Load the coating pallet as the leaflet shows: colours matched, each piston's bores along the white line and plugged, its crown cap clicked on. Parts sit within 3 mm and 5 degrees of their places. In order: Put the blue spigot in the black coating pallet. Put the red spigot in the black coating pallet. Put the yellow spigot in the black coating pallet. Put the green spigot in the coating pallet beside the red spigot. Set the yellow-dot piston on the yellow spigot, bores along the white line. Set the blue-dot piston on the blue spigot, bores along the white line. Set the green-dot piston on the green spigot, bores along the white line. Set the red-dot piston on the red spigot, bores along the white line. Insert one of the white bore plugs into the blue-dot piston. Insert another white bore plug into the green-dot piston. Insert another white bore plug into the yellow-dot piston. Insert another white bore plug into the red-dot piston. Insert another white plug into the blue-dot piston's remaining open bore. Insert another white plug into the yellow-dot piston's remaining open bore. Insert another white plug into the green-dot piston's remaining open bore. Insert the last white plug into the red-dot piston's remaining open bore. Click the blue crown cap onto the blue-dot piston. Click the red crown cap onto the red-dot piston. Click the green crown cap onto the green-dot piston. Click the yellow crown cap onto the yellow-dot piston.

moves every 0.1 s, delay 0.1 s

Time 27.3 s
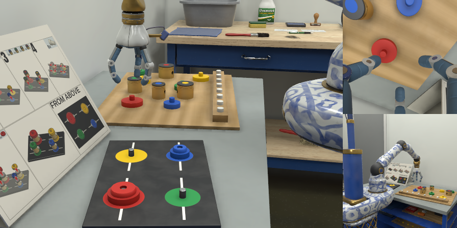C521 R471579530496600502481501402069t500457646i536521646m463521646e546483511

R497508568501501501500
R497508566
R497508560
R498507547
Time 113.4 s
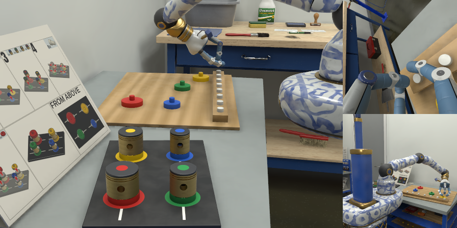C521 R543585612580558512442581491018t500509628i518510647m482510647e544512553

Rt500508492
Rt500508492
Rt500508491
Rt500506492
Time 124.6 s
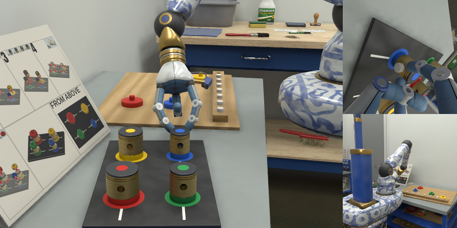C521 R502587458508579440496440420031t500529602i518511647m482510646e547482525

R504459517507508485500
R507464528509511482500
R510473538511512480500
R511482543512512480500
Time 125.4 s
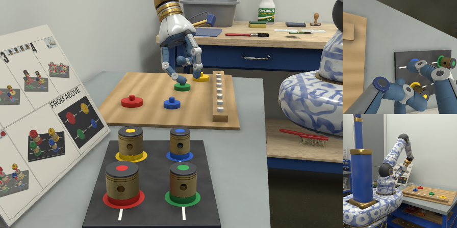C521 R510566486532584456450476417031t500529602i518511647m482510646e558470522

R514498552514511484500
R514499552514510484500
R515501553514510485500
R515502554514510485500
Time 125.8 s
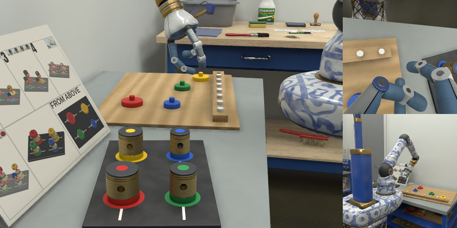C521 R516565508544583465434503425031t500529602i518511647m482510646e558471524

R515503553514509486500
R515504554515509487500
R515505554515509487500
R515506554515509487500
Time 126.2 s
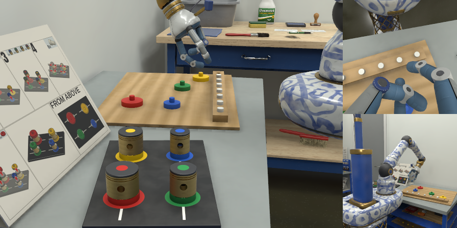C521 R522566530555579474428530438031t500529602i518511647m482510646e555474528

R515507554515508488500
R516508554515508489500
R516509554516508489500
R516510555516507489500
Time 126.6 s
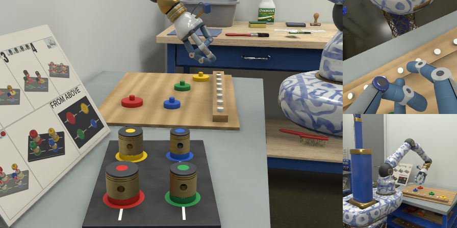C521 R529569553565574482428553456031t500529602i518511647m482510646e552480533

R515512554516507490500
R516514554516507491500
R516516554516506491500
R515519553516505491500
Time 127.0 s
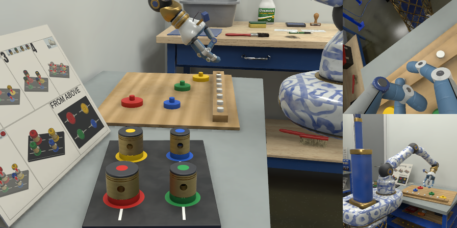C521 R535574575573567490432570477031t500529602i518511647m482510646e547489540

R514524548515505492500
R512527540513504493500
R508527528510503495500
R505524516508501497500
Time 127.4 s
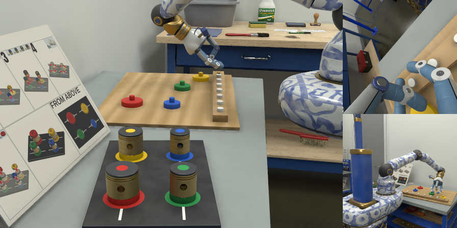C521 R541583594580560496440580496031t500529602i518511647m482510646e543504548

R503515506
hold
R500500500500500500500
hold
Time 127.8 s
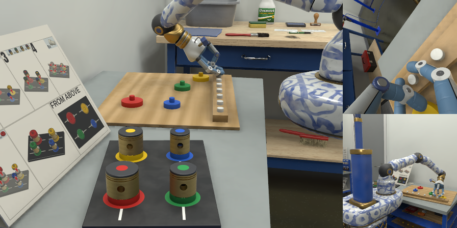C521 R542588596581559498441581500031t500529602i518511647m482510646e542510549

hold
R500500500
R498501501
R496501502501500500500
R496502503
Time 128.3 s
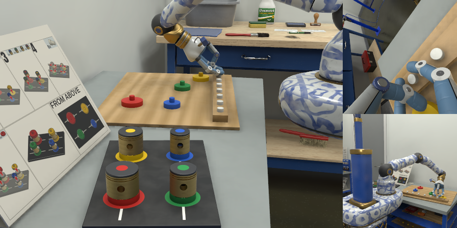C521 R541589596581559498441581500031t500529602i518511647m482510646e542511549

R496502502
R497503502500501500500
R499505501
R500506500
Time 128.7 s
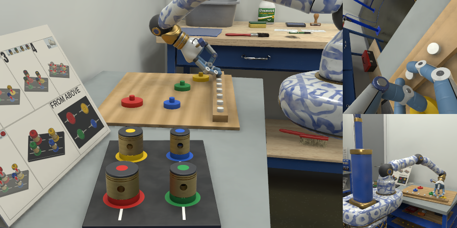C521 R539589597581559498441581501031t500529602i518511647m482510646e541514550

R500505500
R500505500
R500505500
R500503500
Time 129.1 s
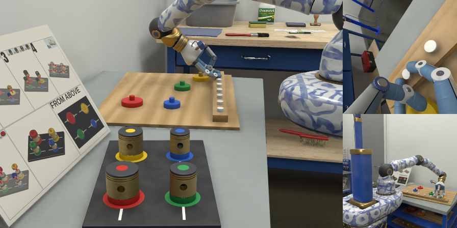C521 R539592597581559498441581502031t500529602i518511647m482510646e541516551

Ri501501499
Rm499502501
Ri502503499
Ri495500501m505500501
Ri495501500
Ri495501500m505501500
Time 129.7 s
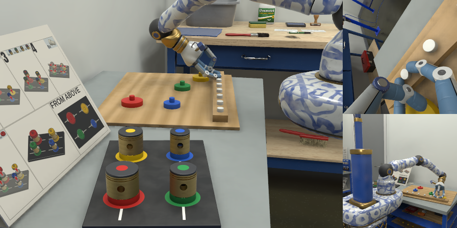C521 R539592597581559498441581502030t500529602i518510646m483509647e541516551

Ri495501500m506501500
Rm506500499
Rm507500499
hold
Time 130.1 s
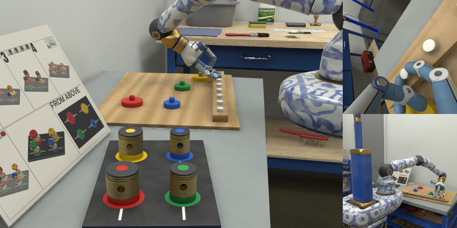C521 R539592597581559498441581502027t500529602i516509647m486508648e541516551

hold
hold
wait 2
R500500500
R500497500
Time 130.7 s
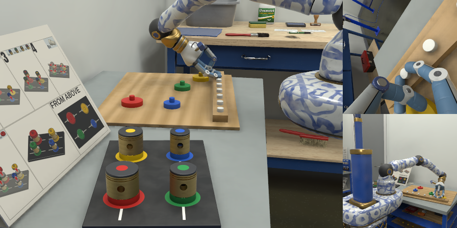C521 R539592597581559498441581502026t500529602i516509647m486508648e541516551

R500495500
R500492500
R500491500
R500489500
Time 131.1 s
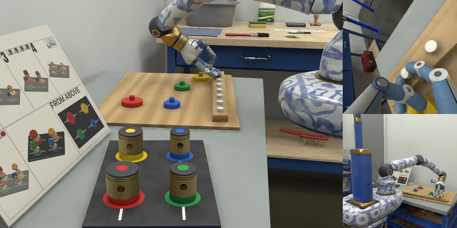C521 R539590597581559498441581502027t500529602i516510648m486509648e541515551

R500485499499500500500
R499472495495498503500
R498459488490495506500
R496459474485493509500
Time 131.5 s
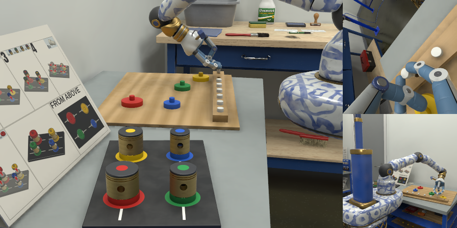C521 R539581596579561497439579496027t500529602i516510648m486509648e543509550

R493467461482492511500
R490477452481491512500
R489483447481491512500
R489488444482491511500e514469480
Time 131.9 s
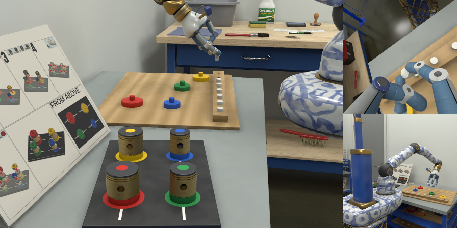C521 R535569579569571490430564470027t500529602i516510648m486509648e549489543

R488491443483491512500
R488494443484490512500
R488496442485490512500
R488497442485491512500
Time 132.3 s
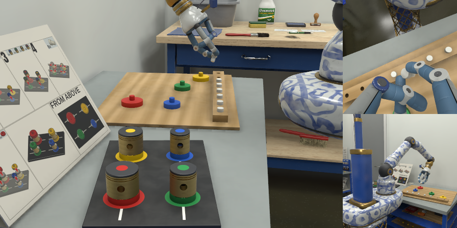C521 R530566556559579483427543447027t500529602i516510648m486509648e555476535

R488498441486491512500
R488498441487491512500
R488499441487491512500
R488500439487490513500
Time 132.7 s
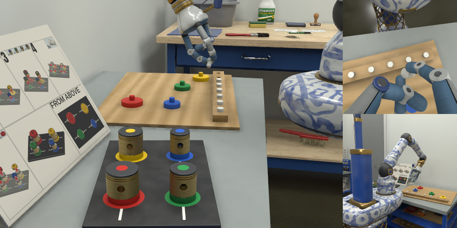C521 R525565531548584475430519431027t500529602i516510648m486509648e561469529

R488501440488490513500
R487501439489490513500
R487502439490491513500
R488503439490491513500
